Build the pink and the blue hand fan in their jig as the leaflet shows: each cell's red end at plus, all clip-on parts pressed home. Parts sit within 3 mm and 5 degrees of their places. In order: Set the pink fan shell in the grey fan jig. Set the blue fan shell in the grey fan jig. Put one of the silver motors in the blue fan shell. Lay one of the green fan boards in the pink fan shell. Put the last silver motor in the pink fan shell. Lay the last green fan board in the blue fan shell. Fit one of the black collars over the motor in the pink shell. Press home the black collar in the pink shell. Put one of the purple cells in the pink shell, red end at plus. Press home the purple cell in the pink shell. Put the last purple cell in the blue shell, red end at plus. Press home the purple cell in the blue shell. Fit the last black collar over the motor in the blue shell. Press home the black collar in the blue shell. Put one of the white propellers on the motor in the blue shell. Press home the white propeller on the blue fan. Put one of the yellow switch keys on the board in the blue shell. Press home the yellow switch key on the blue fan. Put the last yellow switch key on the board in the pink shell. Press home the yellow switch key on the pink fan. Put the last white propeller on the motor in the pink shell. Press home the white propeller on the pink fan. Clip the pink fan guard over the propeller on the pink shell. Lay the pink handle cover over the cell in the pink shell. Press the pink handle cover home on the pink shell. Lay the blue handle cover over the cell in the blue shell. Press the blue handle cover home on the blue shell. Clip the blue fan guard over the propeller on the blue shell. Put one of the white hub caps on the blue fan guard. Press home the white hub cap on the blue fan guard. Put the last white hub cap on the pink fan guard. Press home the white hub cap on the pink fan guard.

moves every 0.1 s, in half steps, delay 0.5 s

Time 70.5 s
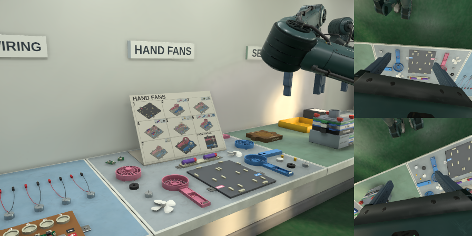C512 R639530494501600500409501459110e712486506 L593527453500600500409500459110e555494392

B513536495
B514537495
B514538494
B514539494
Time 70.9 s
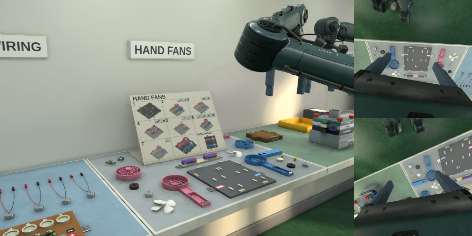C512 R627530494501600500408501460110e700486505 L580527453500600500408500460110e542494393

B514539495
B515540495
B515540494
B515540494
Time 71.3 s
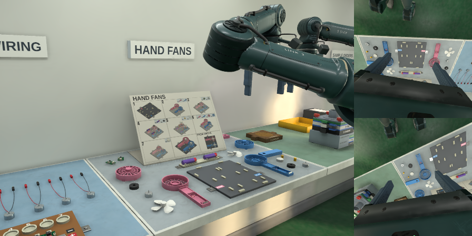C512 R612530494501600500408501461110e685486503 L565527454500600500408500461110e525494394

B515540494
B515539495
B515539495
B514539494
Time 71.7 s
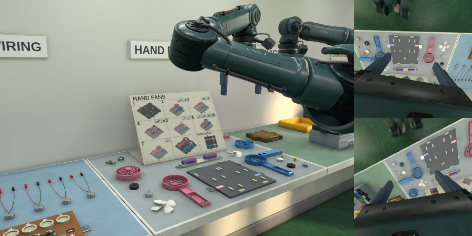C512 R597530494501600500407501463110e669486502 L550527454500600500407500463110e507494395

B514537494
B513536495
B513535495
B512534495
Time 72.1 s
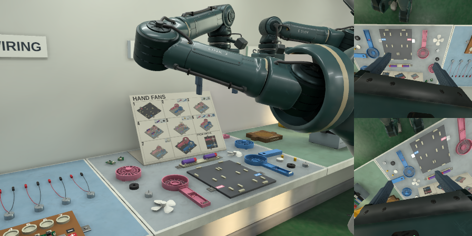C512 R578530494501600500407501464110e652486501 L530527456500600500406500465110e488494397

B512532496
B511530496
B510527496
B510526496
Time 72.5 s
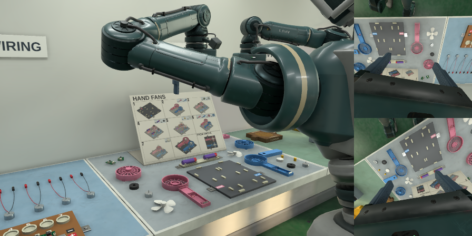C512 R563530495501600500406501466110e637486501 L513527457500600500406500466110e471494400

B509524497
B508522497
B507519497
B506517497
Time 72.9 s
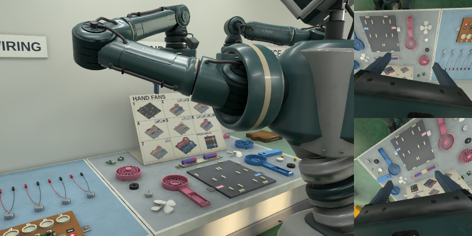C512 R550530495501600500406501467110e623486500 L501527458500600500406500467110e456494401

B505514498
B504511499
B503508499
B502506499
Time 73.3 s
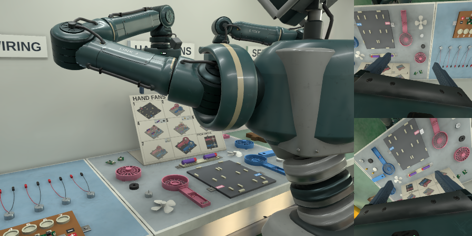C512 R539530496501600500405501468110e613486500 L488527460500600500405500468110e445494403

hold
hold
hold
R497514488500500500460 L488514503
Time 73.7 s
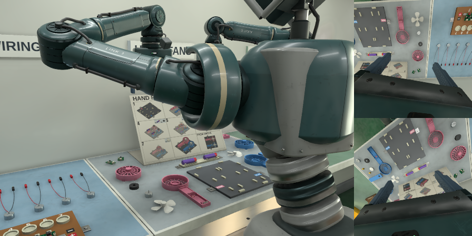C512 R533530497501600500405501469110e607486500 L482527461500600500405500469110e438494404

R490532475500498500460 L472534506
R485550459500496500460 L457552509
R482562449500494500460 L447564512
R482570441500492500460 L443568514
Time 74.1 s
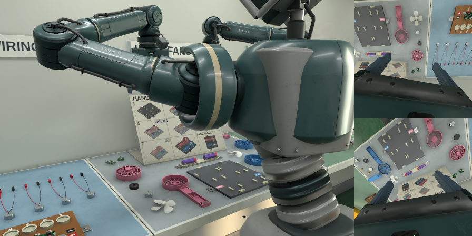C512 R531530497501600500405501469110e605486500 L481527461500600500405500469110e437494404

R479576437500490500467 L445564512
R479576437500490500500 L457552511500500500500
R479574437500490500500 L469540508
R479574437500488500500 L478526506
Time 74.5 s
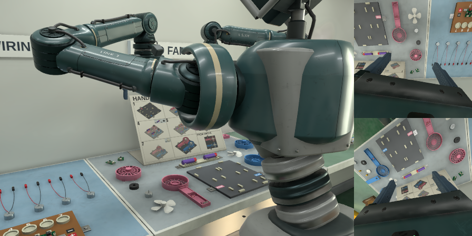C512 R530534493501600500405501468097e604488501 L477532461500600500405500469110e435498402

R479576437500488500500 L486516503
R479576435498488500500e453530487
R479576437498490502500
R481576439500490502500 L500498500
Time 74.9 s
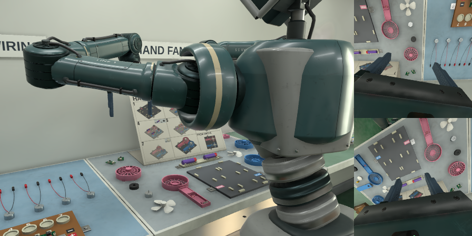C512 R526552478501600500408501461056e597494501 L464547464500600500405500469110e434505397

R481576439500490500500
R482574443500492500500
R482570447500494500500
R487558459500496500500
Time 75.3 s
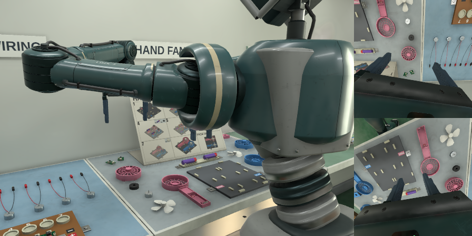C512 R522568465501600500412501453050e587501499 L461551465500600500405500469110e434507396

R490544471
R495532482500498502500
R497518492
R500508496
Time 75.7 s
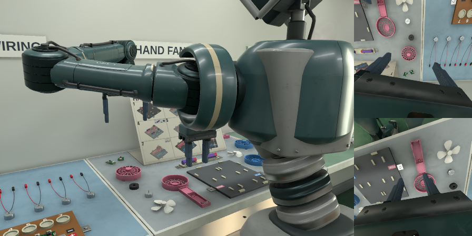C512 R518584451501600500415501447050e577509494 L461551465500600500405500469110e434507396

R500504498
R500502500
hold
hold
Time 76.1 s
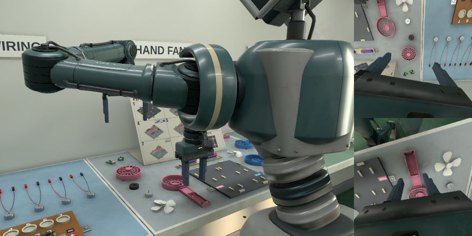C512 R516595444501600500416501445050e571515490 L461551465500600500405500469110e434507396

R500510498
R500524498
R500536498
R500540498e498532496
